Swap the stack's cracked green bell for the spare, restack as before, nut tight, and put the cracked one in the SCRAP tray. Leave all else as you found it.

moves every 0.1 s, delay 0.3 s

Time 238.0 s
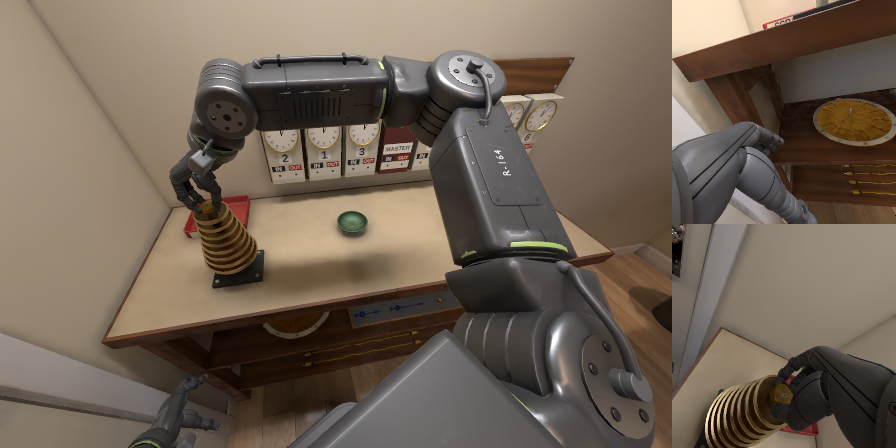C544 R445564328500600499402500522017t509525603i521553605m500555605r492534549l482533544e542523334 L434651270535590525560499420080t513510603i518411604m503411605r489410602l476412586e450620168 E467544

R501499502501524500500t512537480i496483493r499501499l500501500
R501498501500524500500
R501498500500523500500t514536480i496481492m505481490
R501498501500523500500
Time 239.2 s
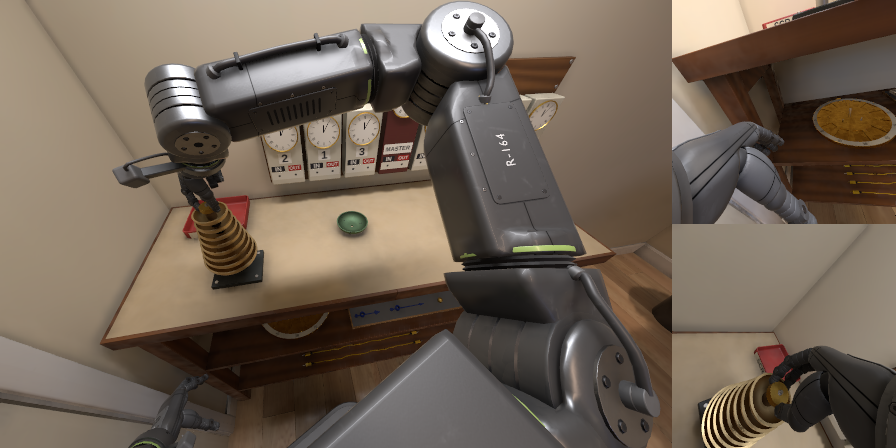C544 R445564328500600500432500573014t505527602i528551604m508555605r491536547l482535543e535513328 L434651269535590525560499420080t513510603i518411604m503411605r489410602l476412586e450620167 E467544

hold
R499499497
Ri500479491
hold
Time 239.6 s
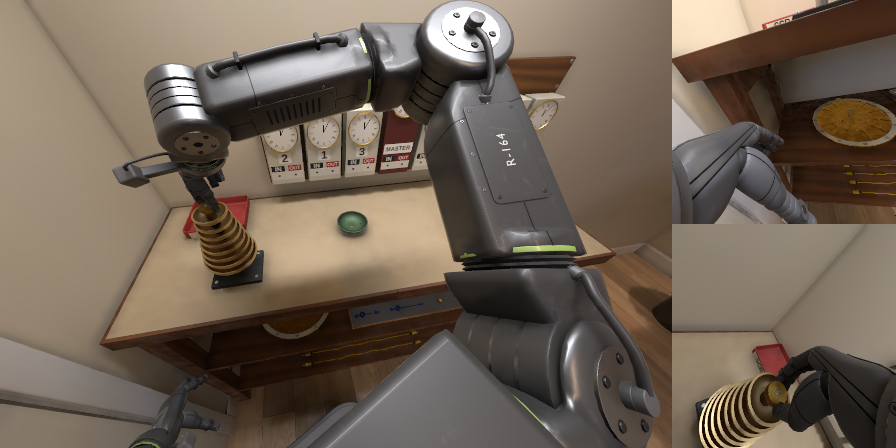C544 R445564329500600500433500574016t508526603i518555605m508553604r491536547l482535543e535513327 L434651269535590525560499420080t513510603i518411604m503411605r489410602l476412586e450620166 E467544

Rt516537478m498490496
Rt515536478i498477490
hold
Rt512529486i498481493m500495498
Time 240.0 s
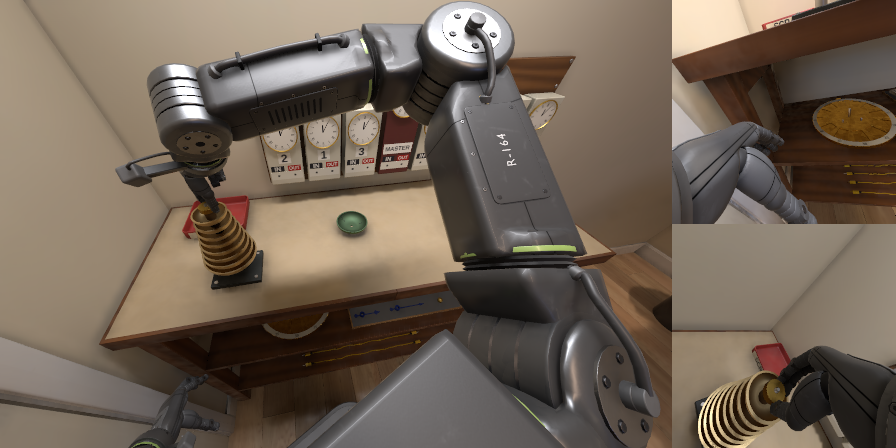C544 R445564329500600500433500574014t511526603i519556605m506549602r491536547l482535543e535513328 L434651269535590525560499420080t513510603i518411604m503411605r489410602l476412586e450620166 E467544

R496499494t505510497i500493498m500499499
R495498493500499500500t500499500i501500500m501501500
Rt501499500i500501500m501502500
Rt502499500i500502500m501502500
Rt502499500i500502500m500502500
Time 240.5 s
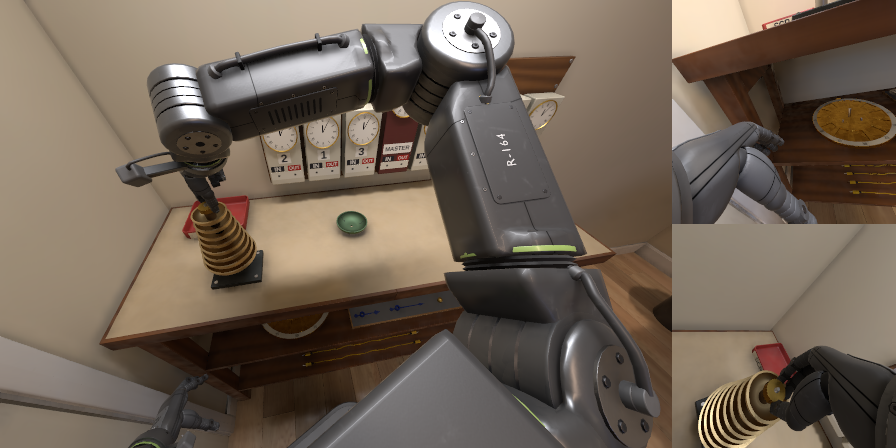C544 R445564329500600500433500574014t511526603i519557605m504547602r491536547l482535543e535513328 L434651269535590525560499420080t513510603i518411604m503411605r489410602l476412586e449620166 E467544

R497499494t503494500i500506500m500506500r500499501l500499501
Rt503488500i500510500m501515501r500499504l500500502
R497499495500496500500t503488501i500508500m501517502r500499503l500499503
R499500497500482500500t501494501i500503500m501512502r500499506l501498503
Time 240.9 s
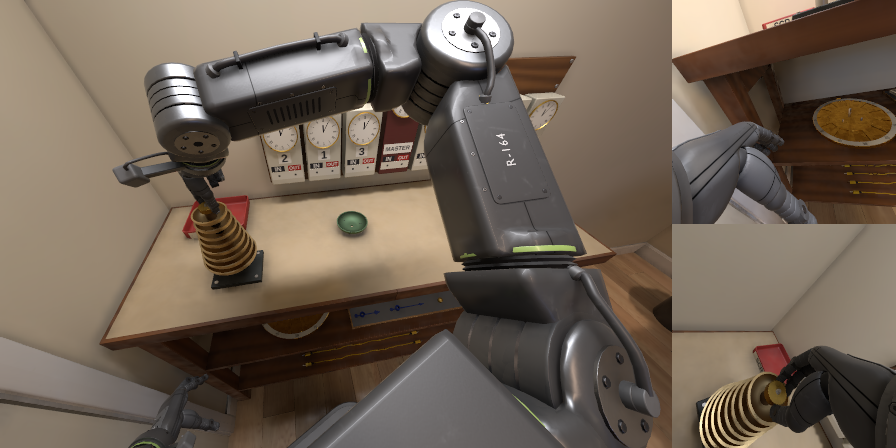C544 R445564329500600500432500574020t510523603i519559605m504551603r491536547l482535543e535513328 L434651269535590525560499420080t513510603i518411604m503411605r489410602l476412586e450620166 E467544

R501500499500466500500t500500501i500498500m501503501l501498504
R502500501500453500500m500498500
R502499501500446501500r500500502l500500503e519531516
R501499501500443501500
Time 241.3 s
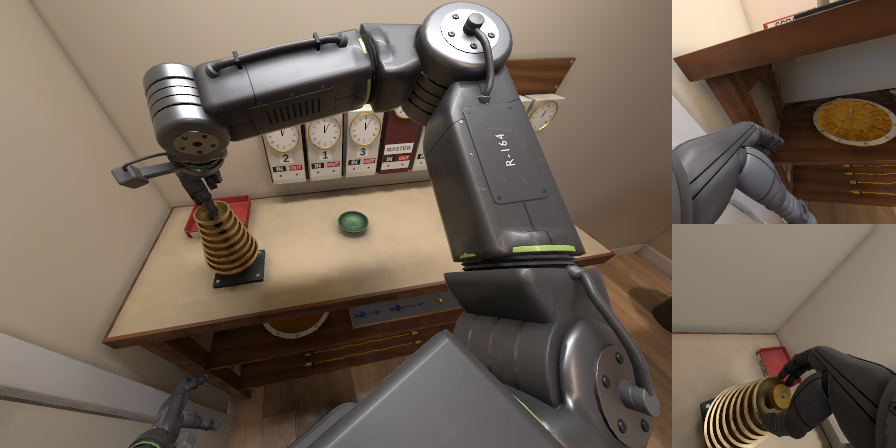C544 R444564328500600500428500570044t513511604i519568605m505568605r491534551l482534546e536514329 L434651270535590525560499420080t513510603i518411604m503411605r489410602l476412586e451620167 E467544

R501499500500442501500
R500499500500442501500
R500499501500445502500
R500499500500459502500
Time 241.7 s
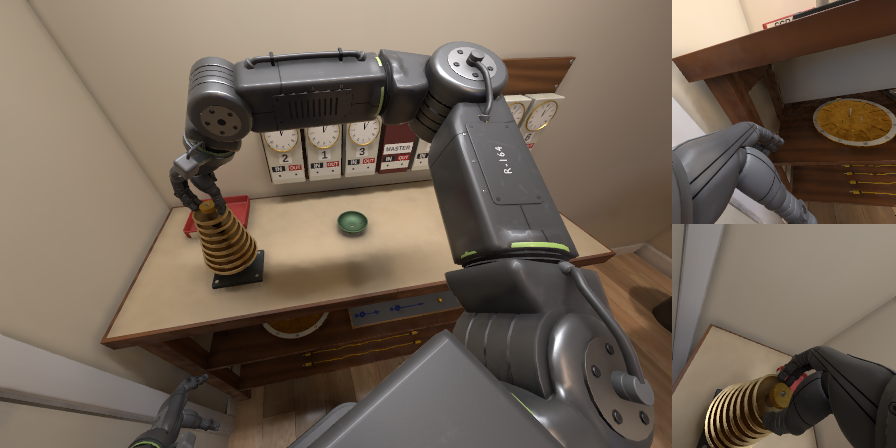C544 R445564328501600500402501522041t513513605i519566605m505566605r491534555l482533550e541522334 L434651270535590525560499420080t513510603i518411604m503411605r489410602l476412586e450620167 E467544

hold
hold
hold
hold
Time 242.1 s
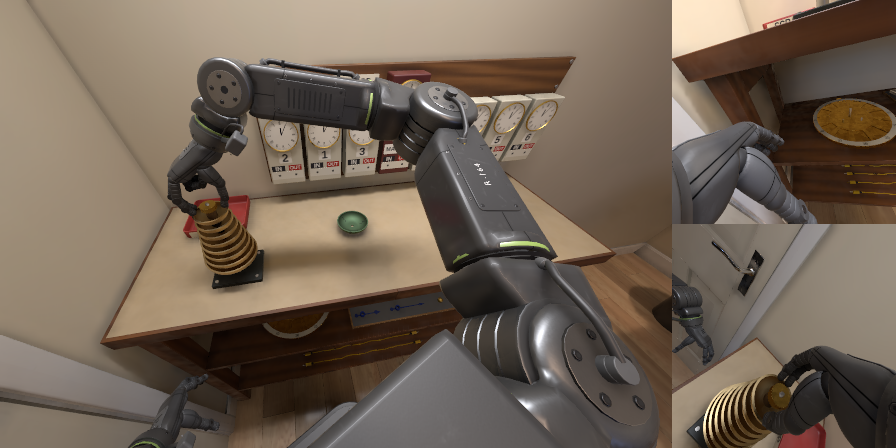C544 R445564328500600500407500464040t513513605i519566605m505566605r491534555l482533550e538533337 L434651269535590525560499420080t513510603i518411604m503411605r489410602l476412586e450620167 E467544

hold
R501500500t500503500i501497500m500498500e501495499
R501500500500501499500t500508500i501492500m500492500e500496499
Rt500512500i500488500m500488500
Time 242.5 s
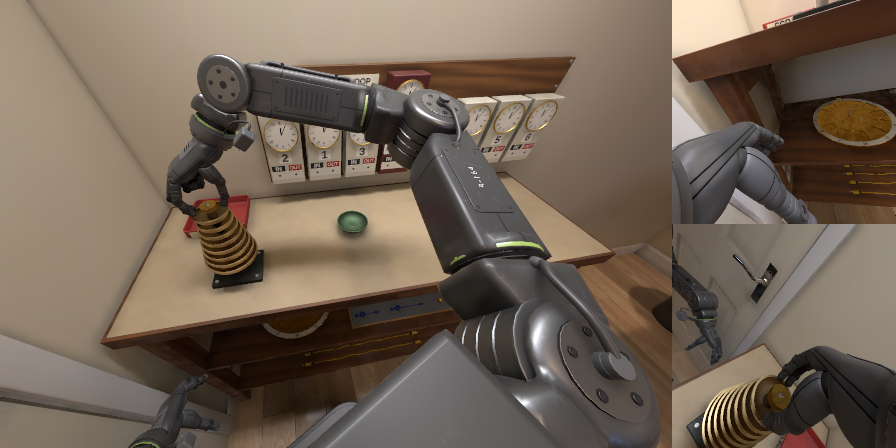C544 R444564328500600500410500456040t513513605i519566605m505566605r491534555l482533550e537535337 L434651269535590525560499420080t513510603i518411604m503411605r489410602l476412586e450620167 E467544

Rt500512500i500488500m500488500
Rt500511500i500489500m500489500
Rt501512496i499496498m500496498r500500499l501500499
Rt502525490i498491496m500491495r500500497l501500498
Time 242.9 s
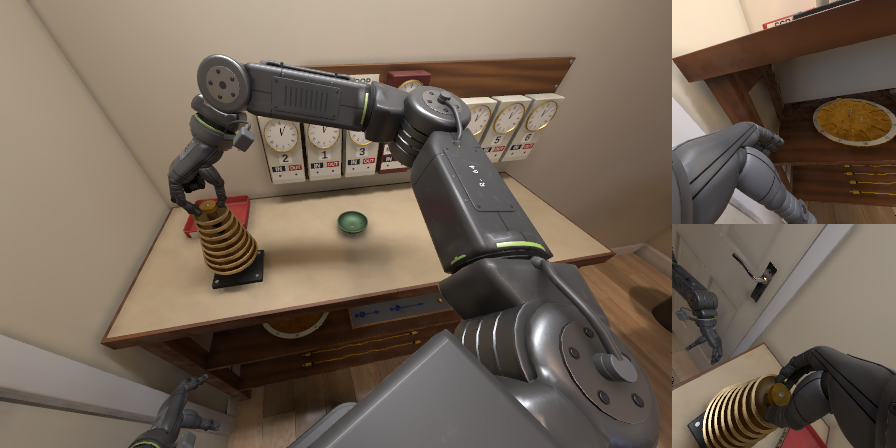C544 R445564328500600500410500457024t513521605i520557606m505557605r491534555l482533550e537534337 L434651270535590525560499420080t513510603i518411604m503411605r489410602l476412586e450620167 E467544

Rt504534483i497486493m499487491
Rt503532485m499486493l500500498
R500499499500502500500t503533485i497481494m499483493r500500498l500500498
R500498499500508500500t503532485r500500498
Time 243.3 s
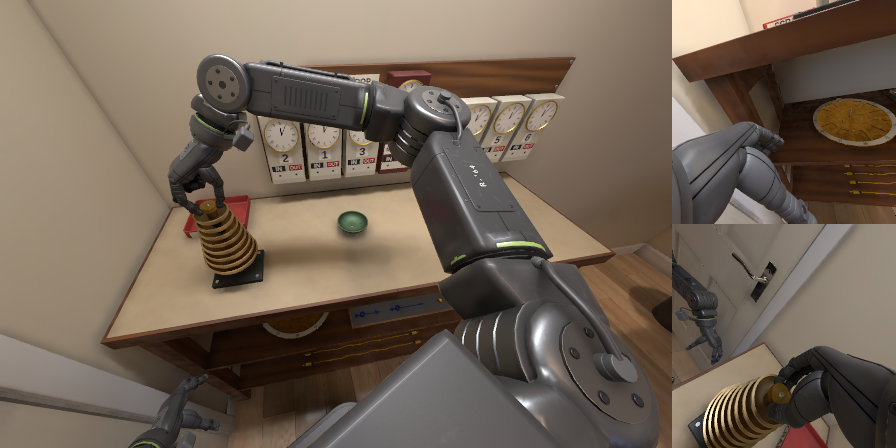C544 R445564328500600500410500457020t513523605i520556605m505556605r491534554l482533549e537533337 L434651269535590525560499420080t513510603i518411604m503411605r489410602l476412586e450620167 E467544

R500498499500516500500r500500498l501501498
R500499499501523500500
R500499499501526501500i497482493r500500498l500500498
R500499499500528501500
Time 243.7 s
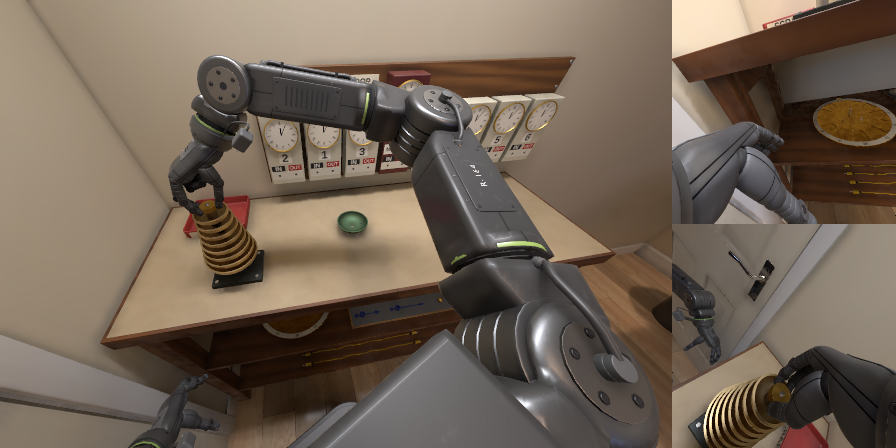C544 R445564328501600500408500461019t513524604i521555606m503555605r492534551l482533546e537533337 L434651269535590525560499420080t513510603i518411604m503411605r489410602l476412586e450620167 E467544

R500499500500528501500e508480494
R500499500500528500500t509533485r500501498l500501499
R500499500500527500500
R500499501500523500500
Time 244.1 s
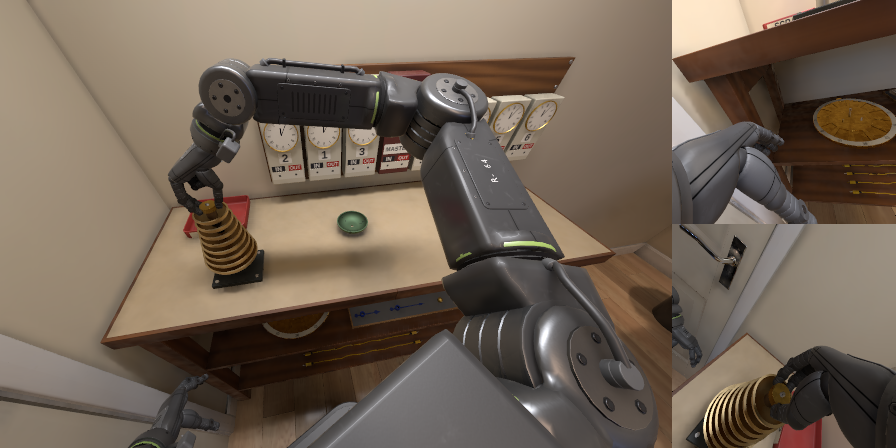C544 R444564328500600500401500488018t508524604i522553605m503555605r492534549l482533544e540530336 L434651270535590525560499420080t513510603i518411604m503411605r489410602l476412586e450620167 E467544

R501499501500518500500t514533485i495485494m501482492r500501499l500501499
R501498501501514500500
R501498501501511500500t517532485r500501499
R501498501501511500500t518533485i495484493r500501499
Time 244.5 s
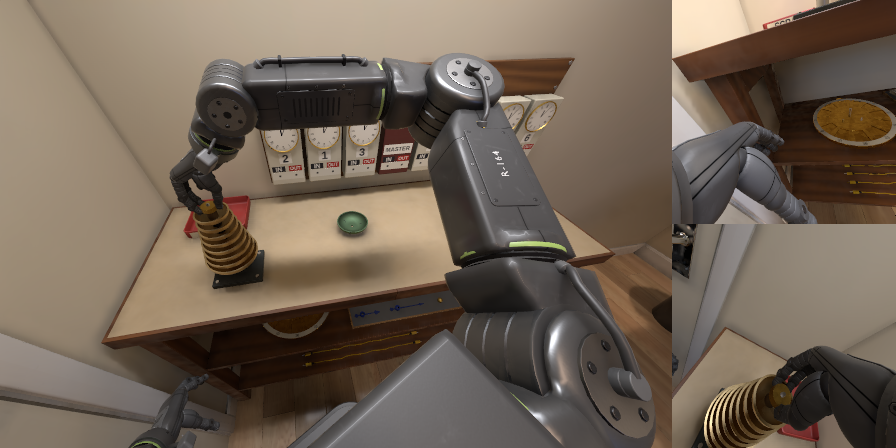C544 R444565328500600500401500516016t504525603i523552605m503555605r492534548l482534543e542524335 L434651270535590525560499420080t513510603i518411604m503411605r489410602l476412586e450620167 E467544

R501499499500510500500t518533484i496482492m501485492
R501499498500510500500
R501499498500510500500t518533484i496480492m500487494
R501498497500510500500
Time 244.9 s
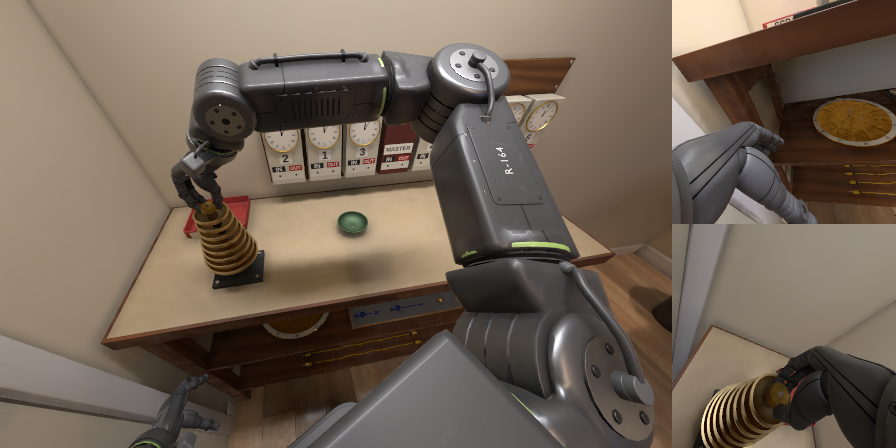C544 R445564328500600500404500528016t506525604i521554605m504553605r492536547l482535543e542522333 L434651269535590525560499420080t513510603i518411604m503411605r489410602l476412586e450620167 E467544

R501498497500510499500
R500498497500510499500t519533483i493480491m498485493e495491495
R500499497500511500500
R501499497500516500500
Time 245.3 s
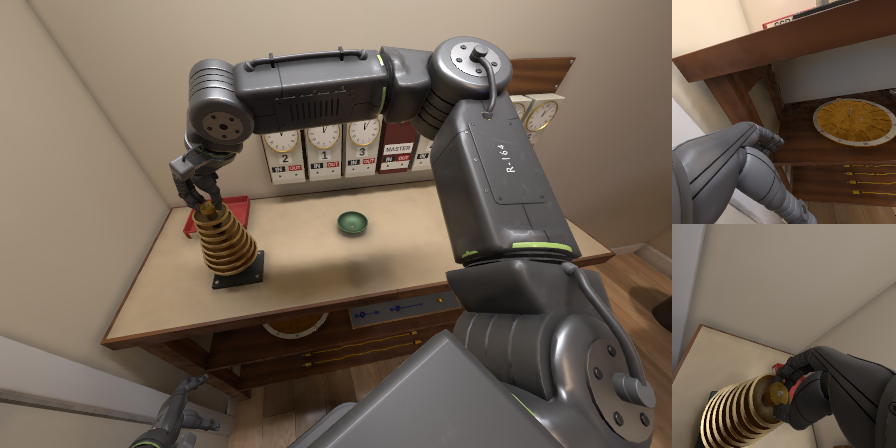C544 R445564328500600500408500538016t506525603i524554605m506554605r492536547l482535543e541520332 L434651269535590525560499420080t513510603i518411604m503411605r489410602l476412586e450620166 E467544

R500499496500497500500t520533483i501480493m500490495
Rt517531484i503482494m500495498
Rt516529485i502479492m500500501
Rt505528486i501481493m500497499
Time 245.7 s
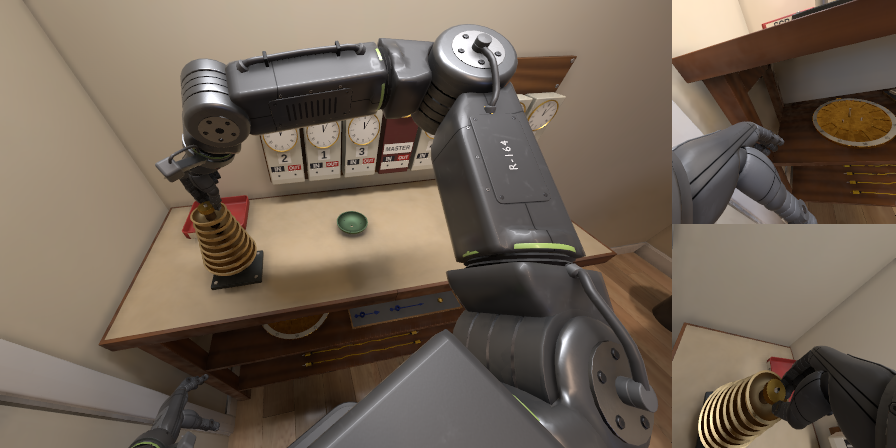C544 R445564329500600500413500550009t510528603i514555605m504545601r492536547l482535543e540517330 L434651269535591525560499420080t513510603i518411604m503411605r489410602l476412586e450620166 E467544

hold
Rt503493500i499510500m501508501r500497502l501498502
Rt511471502i497514501m500508501
Rt511470503i497514501m501511504r500497502l501498502
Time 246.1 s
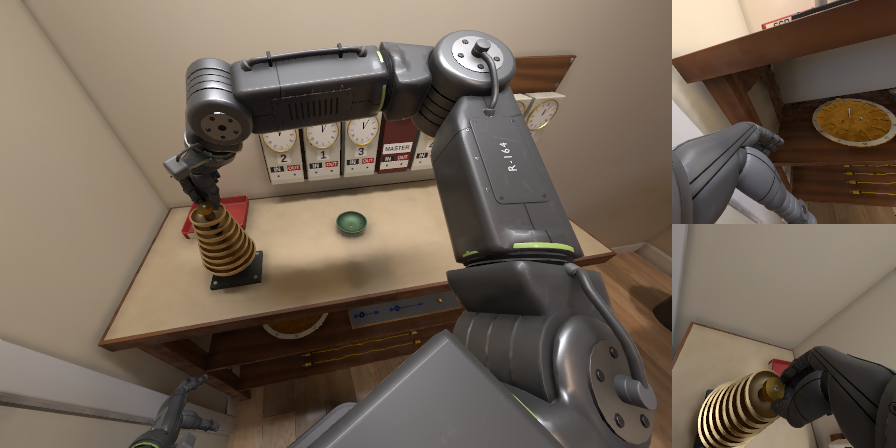C544 R445564329500600500410500543008t509529603i518556606m505543601r492536547l482535543e540519331 L434651269535591525560499420080t513510603i518411604m503411605r489410602l476412586e449620166 E467544

Rt511472500i498514500m501513506l501498502
Rt500479497i499514499m503513505l501499501
Rt495485496i500514498m504513505
Rt493491497i501513497m504513504
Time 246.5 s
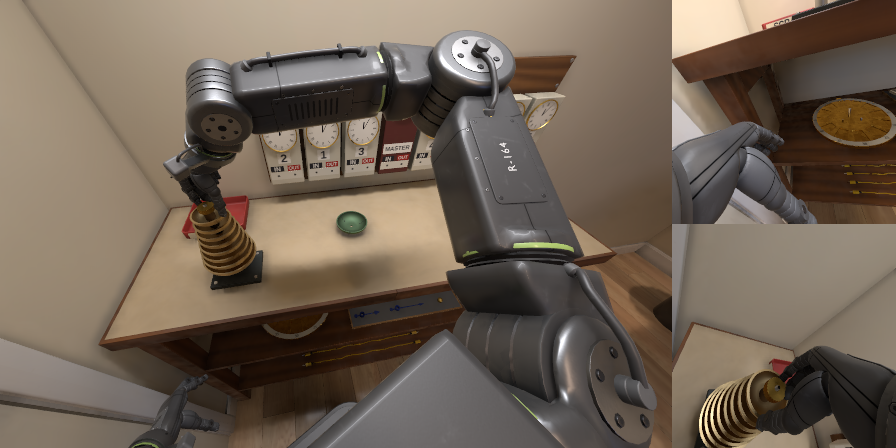C544 R445564329500600500410500543041t518503606i516568607m504546600r492532549l482533545e540519331 L434651269535591525560499420080t513510603i518411604m503411605r489410602l476412586e449620166 E467544

Ri500510498m505513505
Rt497499500m505513504
Rt499499500i500504499m502514503
Rt499498499i500506497m498515502
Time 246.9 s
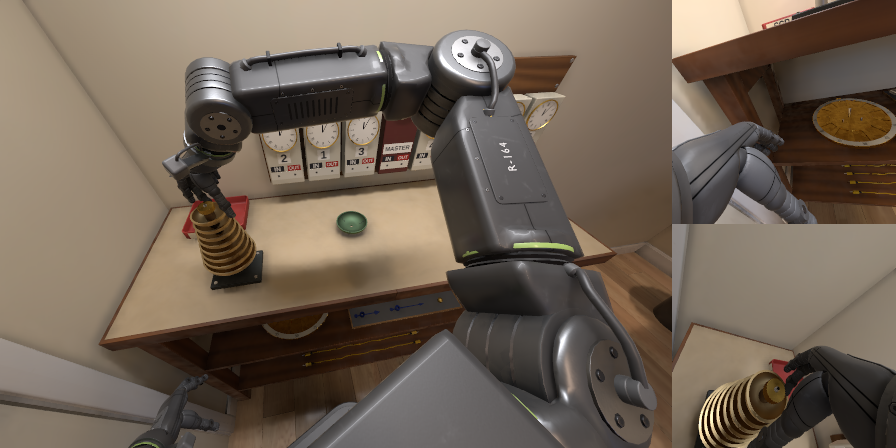C544 R444564329500600500410500543073t515486602i516587604m507556605r492532549l483532545e540519331 L434651269535590525560499420080t513510603i518411604m503411605r489410602l476412586e449620166 E466544

Rt500498499i501505498m496515501
Rm495515501
Rm494515501
Rm493515499
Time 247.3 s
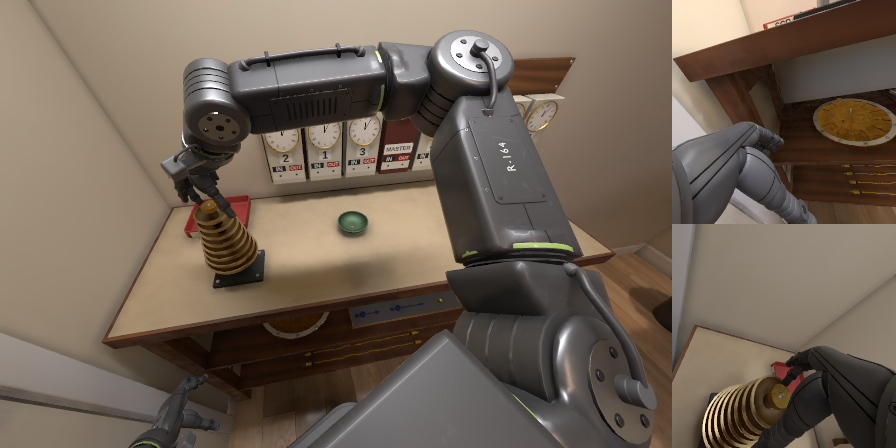C544 R444564328500600500409500542081t513484601i518595601m508567608r492532549l483532545e540519332 L434651270535590525560499420080t513510603i518411604m503411605r489410602l476412586e450620167 E467544

Rt500499500m498514498
R502496498m501517495
R501483498m503513496
R502470500
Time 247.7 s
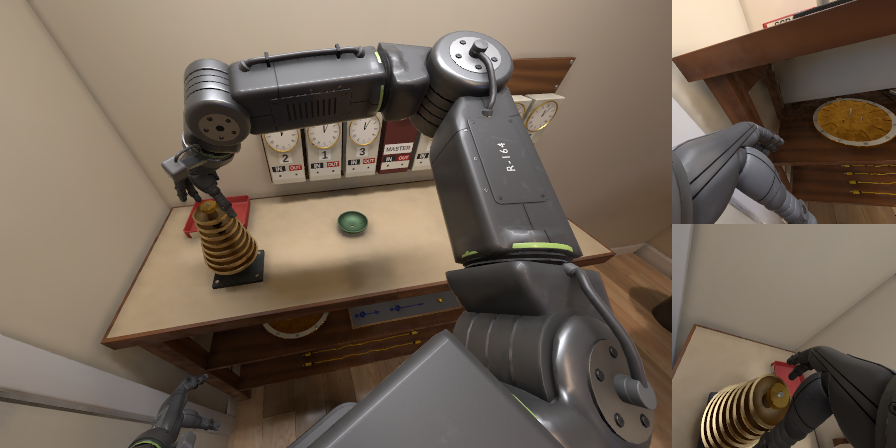C544 R444564329500600500409500542081t513483601i518597601m501584608r492532549l483532545e541519332 L434651270535590525560499420080t513510603i518411604m503411605r489410602l476412586e450620167 E467544

R511461504499500501500
R523462509498501501500
R539478516497502502500
R550499523496503503500e551514503
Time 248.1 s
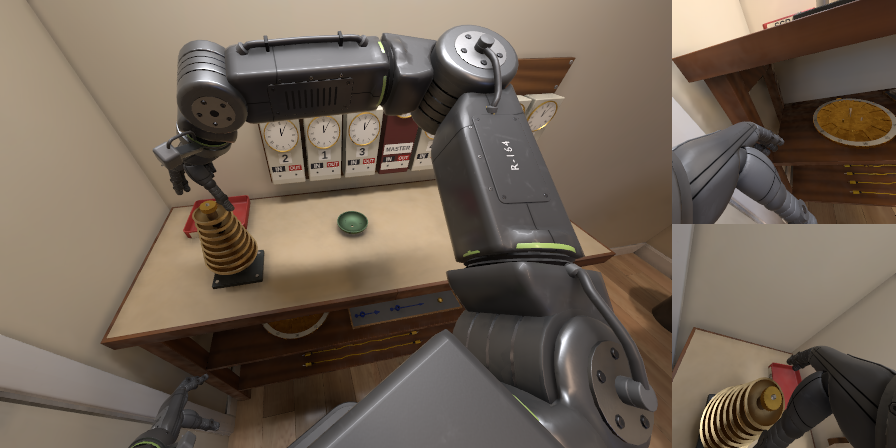C544 R445559329500600500409500542081t513483601i518597601m503599604r492532549l483532545e541518331 L434651270535590525560499420080t513510603i518411604m503411605r489410602l476412586e450620167 E467544

R554519526495504504500
R554533527494504504500
R552540526494504503500
R551543526494504503500
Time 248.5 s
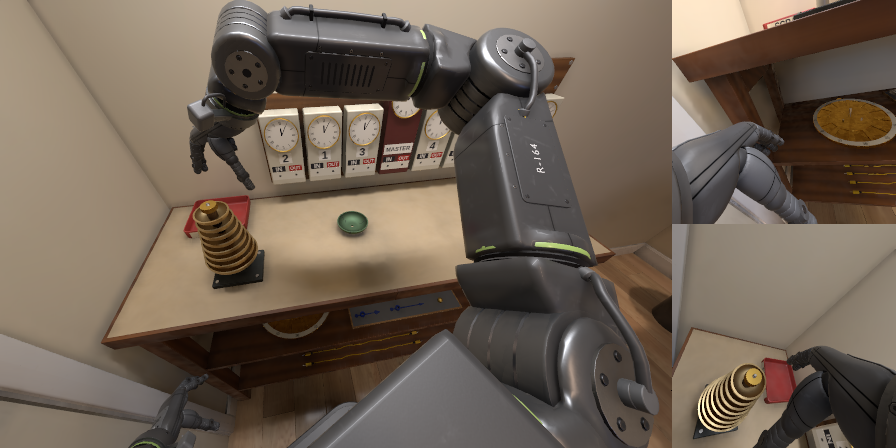C544 R456553334497600496410499544081t513483601i518597601m503600604r492532549l483532545e551518332 L434651270535590525560499420080t513510603i518411604m503411605r489410602l476412586e450620167 E467544

R550544526494504503500
R550545526494504503500
R549546526495504503500e545532484
R549546526495505503500
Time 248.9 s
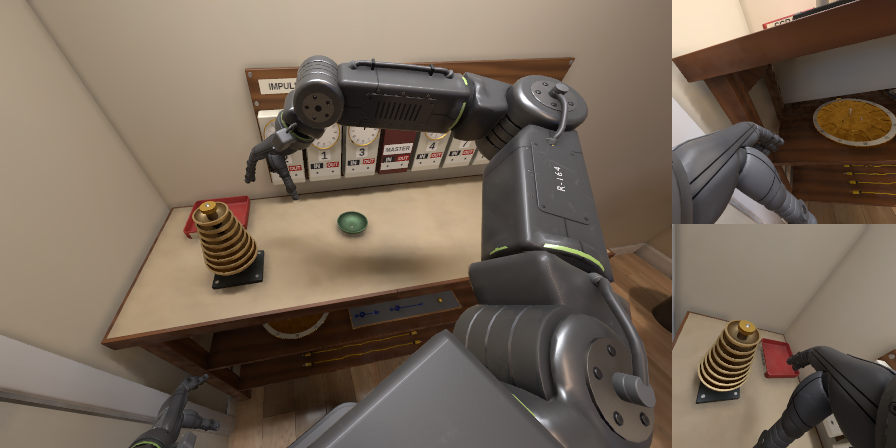C544 R473566343492599490412498548081t513483601i518597601m503600604r492532549l483532545e569530332 L434651270535590525560499420080t513510603i518411604m503411605r489410602l476412586e450620167 E467544

R549545526495505503500
R550545526495504503500
R550545526495504504500
R549544525495504504500
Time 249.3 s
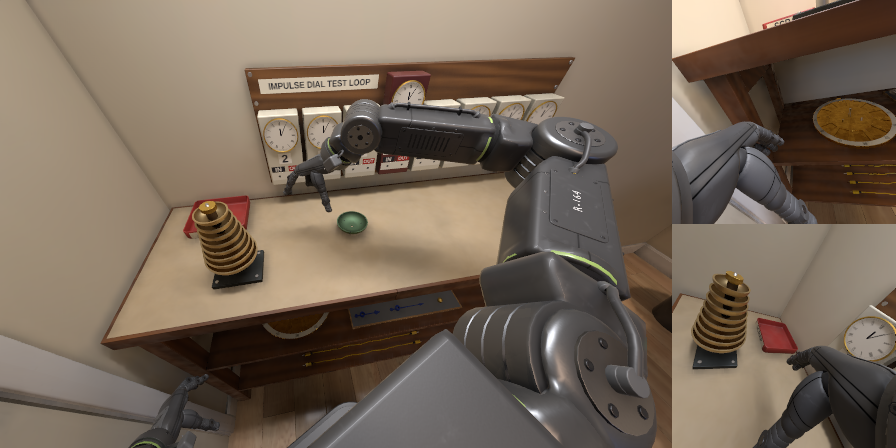C544 R488580352488598484415498552081t513483601i518597601m503600604r492532549l483532545e584541328 L434651270535590525560499420080t513510603i518411604m503411605r489410602l476412586e450620167 E467544

R545541523495504503500
R538534520496504502500
R526523513
hold
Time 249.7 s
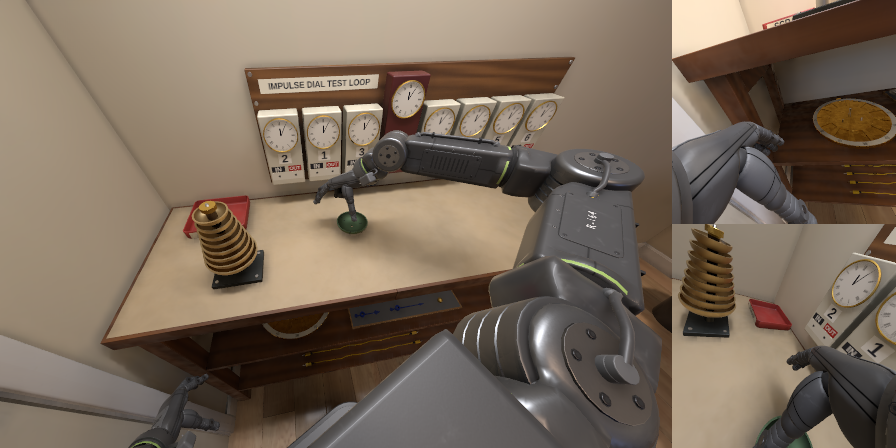C544 R503595360483596479417498556081t513483601i518597601m503600604r492532549l483532545e594549321 L434651270535590525560499420080t513510603i518411604m503411605r489410602l476412586e450620167 E467544

hold
R502501500500500500500
hold
R500499499
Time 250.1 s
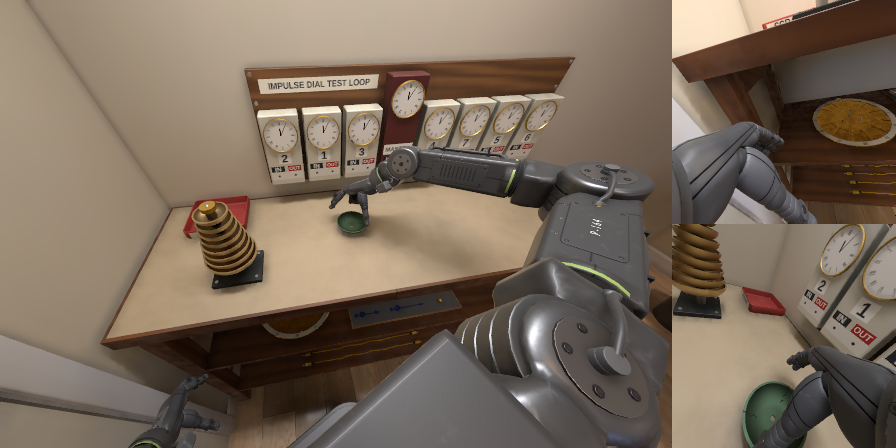C544 R511602364481595476419498558081t513483601i518597601m503600604r492532549l483532545e598552318 L434651270535590525560499420080t513510603i518411604m503411605r489410602l476412586e450620167 E467544

hold
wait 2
R499499498
R498499498
hold
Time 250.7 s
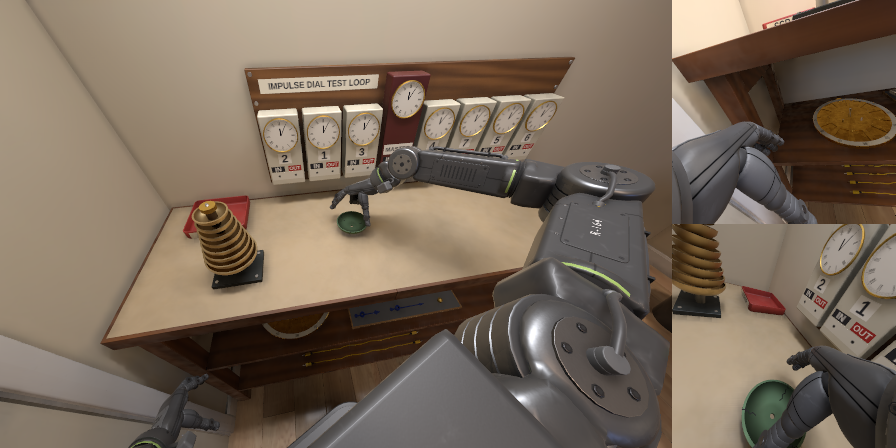C544 R512602365481595476419498558081t513483601i518597601m503600604r492532549l483532545e598552318 L434651270535590525560499420080t513510603i518411604m503411605r489410602l476412586e450620167 E467544

hold
hold
hold
R503507500500502500500
R506515501500503500500
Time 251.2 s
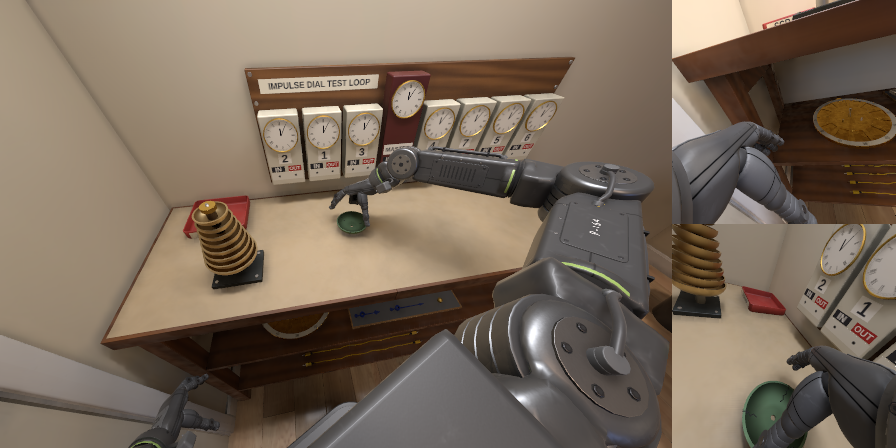C544 R511602365481595476419498558081t513483601i518597601m503600604r492532549l483532545e598552318 L434651270535590525560499420080t513510603i518411604m503411605r489410602l476412586e450620167 E467544

R506521501
R504522500
R501516499
R500509499
hold
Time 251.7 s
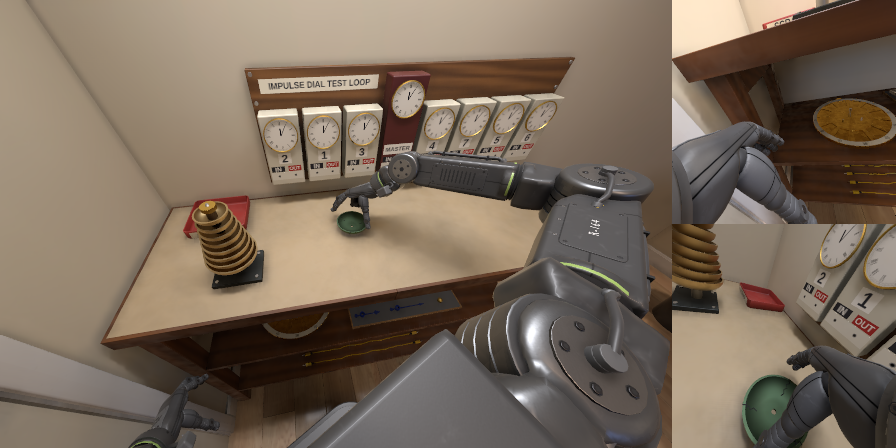C544 R512606365480595476420498560081t513483601i518597601m503600604r492532549l483532545e598553317 L434651270535590525560499420080t513510603i518411604m503411605r489410602l476412586e450620167 E467544

hold
hold
hold
Rt499511504i501487505m502485501r500502506l500501505
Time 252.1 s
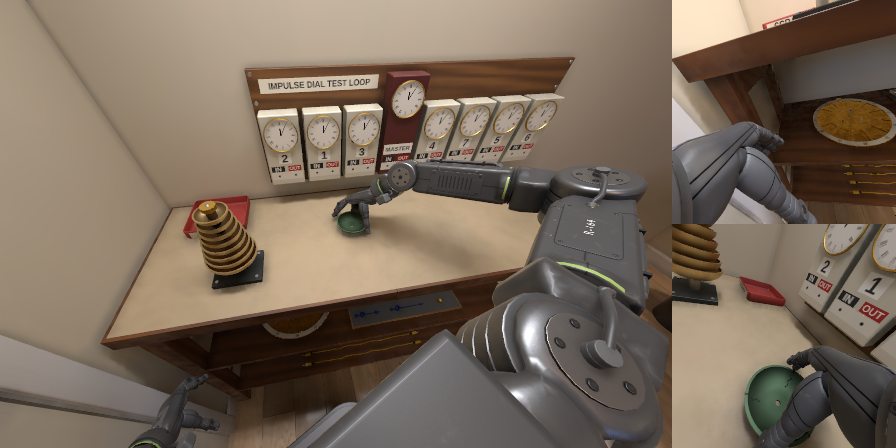C544 R513611365480595476420498560081t513483601i518597601m503600604r492532549l483532545e598553318 L434651270535590525560499420080t513510603i518411604m503411605r489410602l476412586e450620167 E467544

hold
Rt500505502i501490503
Ri501497501m500494500
Rm500494501
Ri500498501m500494500
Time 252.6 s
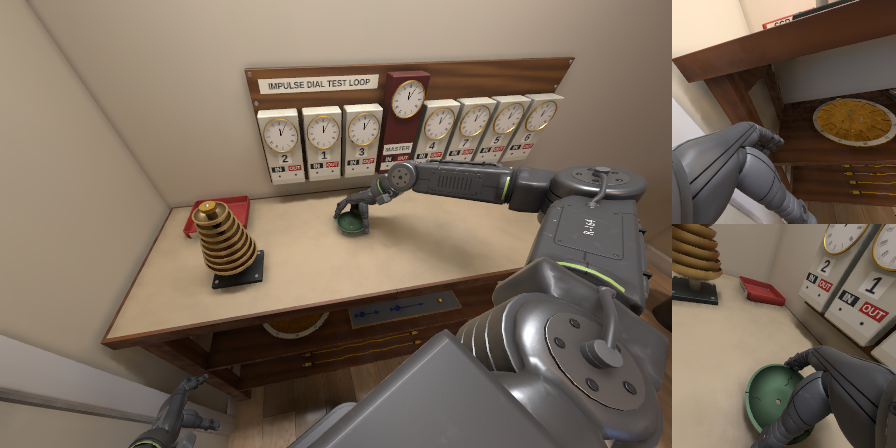C544 R513611365480595476420498560081t513488603i519589604m505588605r492533554l483533549e598553318 L434651270535590525560499420080t513510603i518411604m503411605r489410602l476412586e450620167 E467544

Rt500509503i499493502m500497501
Rt500521505i499488503m500493500r500500498l500500498
Rt500532505i499483503m500488500
Rt500533504i499482503m500485499r500500497
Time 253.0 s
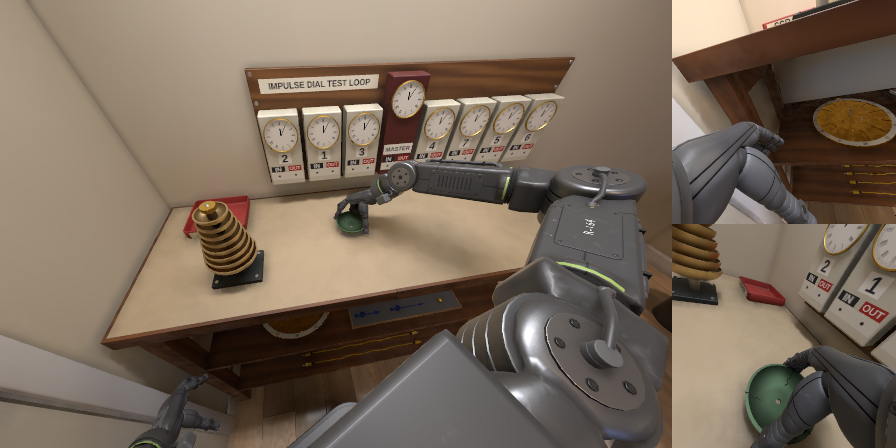C544 R513611365480595476420498560081t513487602i520588605m505582605r492534555l483533550e598553318 L434651270535590525560499420080t513510603i518411604m503411605r489410602l476412586e450620167 E467544

Rl501500498
Ri498482503r500500498
Rr500500498l500500498
hold
Ri498481503r499500498l500500498
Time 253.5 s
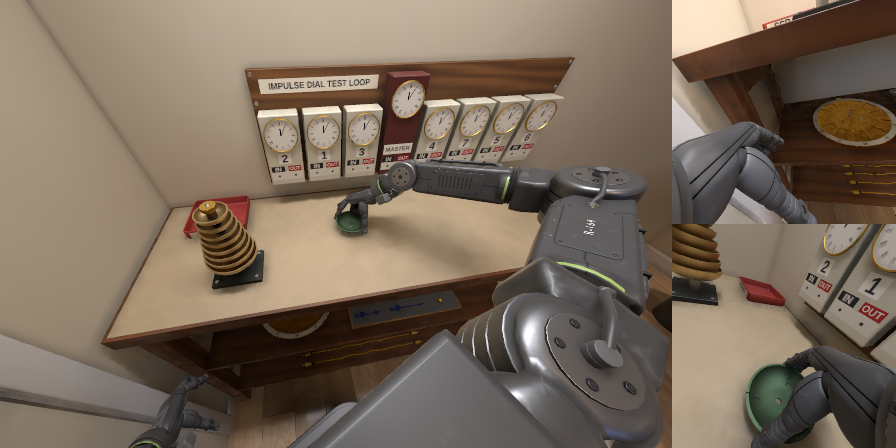C544 R513610365480595476420498560081t513491604i521587605m505583605r492534552l483533548e598553318 L434651270535590525560499420080t513510603i518411604m503411605r489410602l476412586e450620167 E467544

hold
Rr500500498l500501498
R500494499
R500483499
R498468498r500501499l500501499
R494452497500501501500
R484444494500502501500
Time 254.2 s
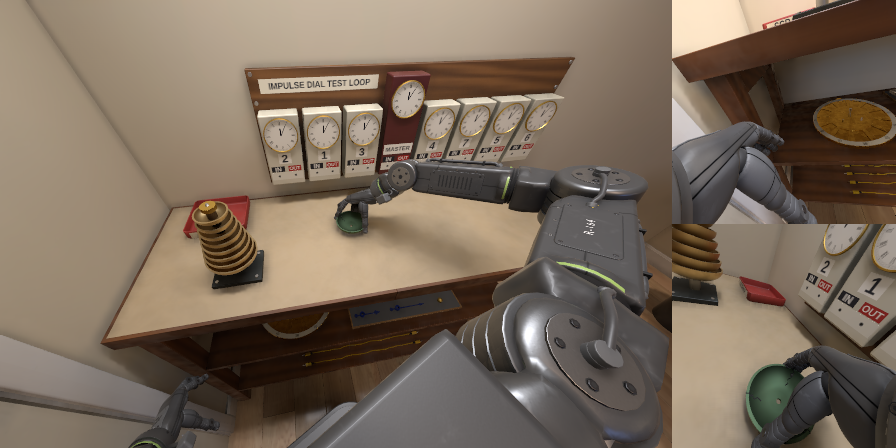C544 R513610365480595476420498560081t512491604i520586605m505583605r492534548l482534544e598553318 L434651270535590525560499420080t513510603i518411604m503411605r489410602l476412586e450620167 E467544

R472442491500504500500e490486509
R460445488500505500500r499501499e482480515
R453448487500506500500
R450449485501507500500
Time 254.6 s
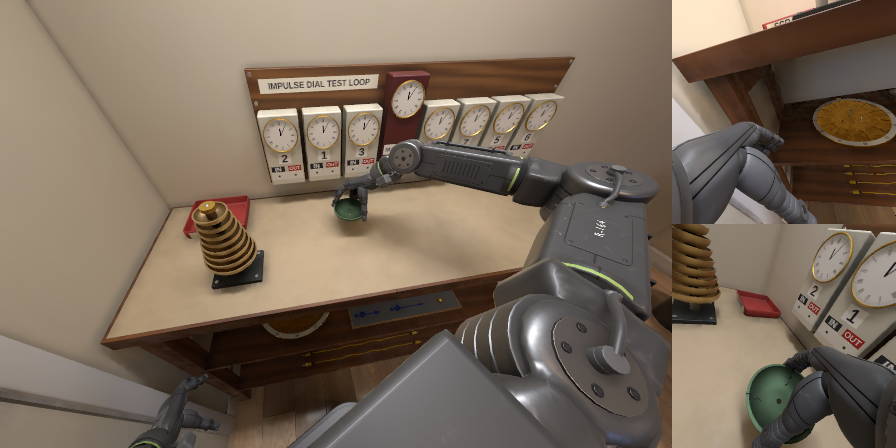C544 R510596365479595477421498562081t512491604i520586605m505583605r492535548l482535543e598552317 L434651270535590525560499420080t513510603i518411604m503411605r489410602l476412586e450620167 E467544

R449449485501507500500
R449450484501507500500
R448450484500507501500t502530503m501484499r500501500
R448451485500507501500
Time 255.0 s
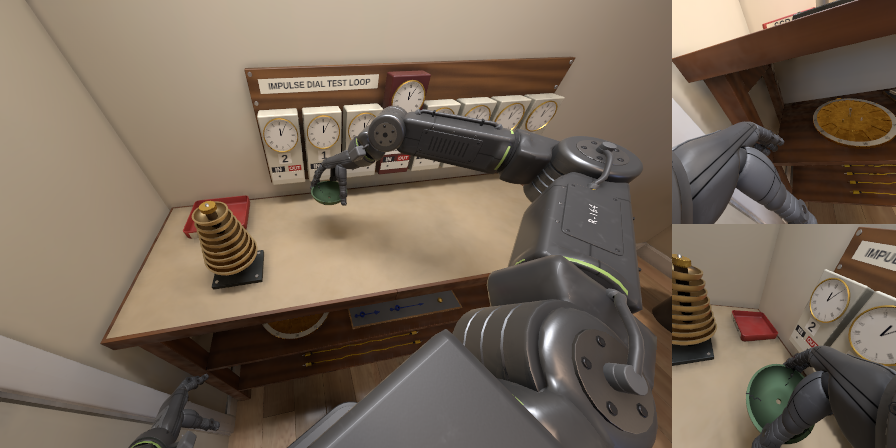C544 R496579361478595478425498567081t512491604i520586605m505583605r491536547l482535543e592545323 L434651270535590525560499420080t513510603i518411604m503411605r489410602l476412586e450620167 E467544

R448451485500507501500
R445454487500507501500e450464511
R441460490500507500500e444465509
R437469495501507500500e439469507
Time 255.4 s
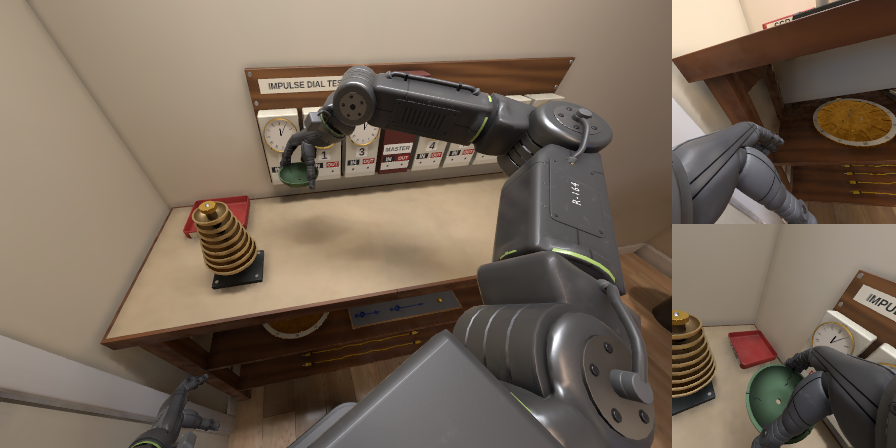C544 R479564357476595480431498572081t513491604i520586605m505582605r491536547l482535543e580536329 L434651270535590525560499420080t513510603i518411604m503411605r489410602l476412586e450620167 E467544

R433481501501507500500e434475505
R431491506501507501500e432483503
R431500510500507501500e430490500
R433507513500507501500
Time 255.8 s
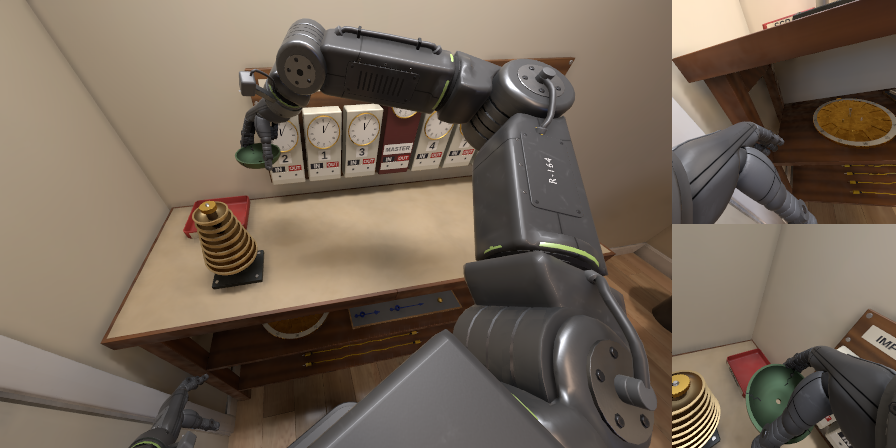C544 R460552354475595482437499577081t513491604i521586605m505582606r491536547l482535543e562525332 L434651270535590525560499420080t513510603i518411604m503411605r489410602l476412586e450620167 E467544

R435515515501507501500
R442524516501506501500
R452535517
R464544517501503501500
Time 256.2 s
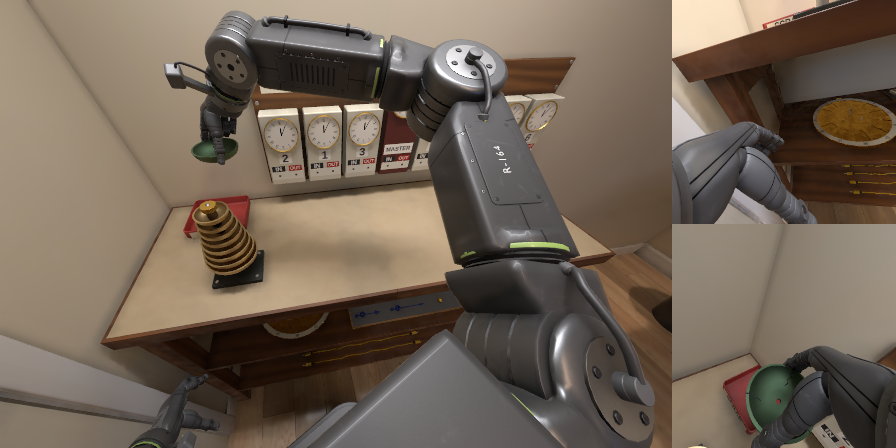C544 R438552358474595483443499582081t513491604i521586605m505582606r491536547l482535543e540521333 L434651269535590525560499420080t513510603i518411604m503411605r489410602l476412586e450620167 E467544

R475551516e470526501
R484554515
R489556515
R491557514
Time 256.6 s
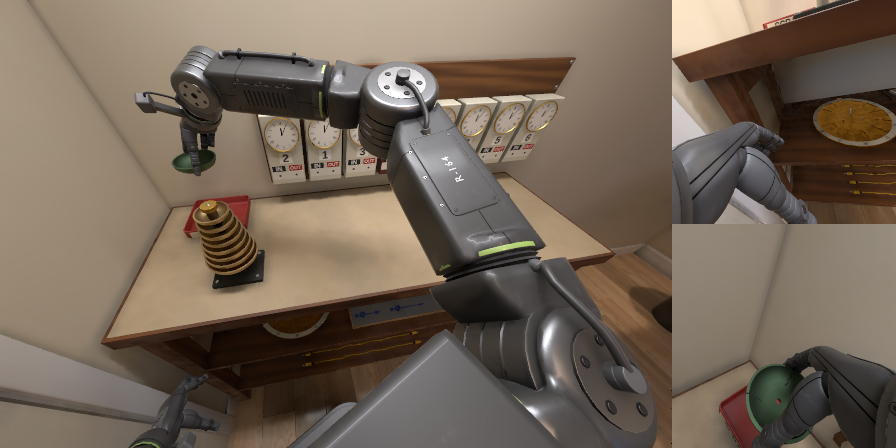C544 R423563363473595485446498584081t513491604i521586605m505582606r491536547l482535543e523526332 L434651269535590525560499420080t513510603i518411604m503411605r489410602l476412586e451620167 E467544

R492558514
R493555514
R493552513e483531497
R496540510t502529503i497481502
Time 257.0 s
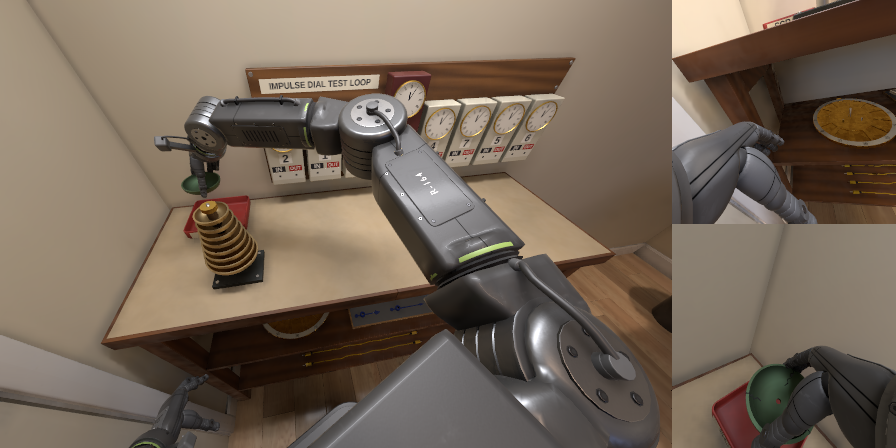C544 R418581367472595485447498585081t513491604i521586605m505582606r491536547l482535543e516535332 L434651269535590525560499420080t513510603i518411604m503411605r489410602l476412586e450620167 E467544

R498525506
hold
hold
hold
